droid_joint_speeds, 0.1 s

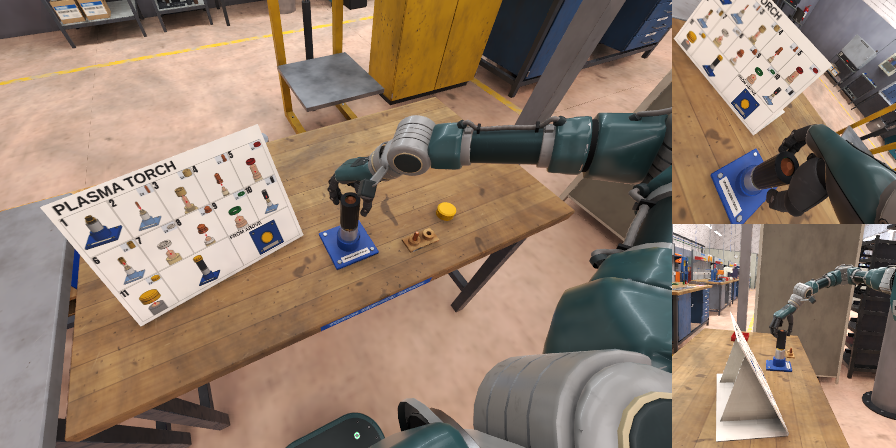R joints 102 72 -120 114 73 -37 20, 504 -238 161, -1 -1 -100, 87 49 -2, 53, tips 15 13 124, 24 81 126, 6 81 125, -10 40 66, -22 39 59. Torso joints 764. Base. Head -24 53. Camera 121 -35 657, 55 -24 -80, -40 -92 0

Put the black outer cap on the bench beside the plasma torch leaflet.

[-0.22, -0.13, 0.24, 0.32, -1.14, -0.86, 2.16, 0.45, 0.000, 0.000, 0.000, 0.000, 0.000, 0.000, 0.000, 0.000, 0.000, 0.000, 0.000, 0.000, 0.000, 0.000, 0.000, 0.000, 0.000, 0.000, 0.00, 0.00, 0.00]
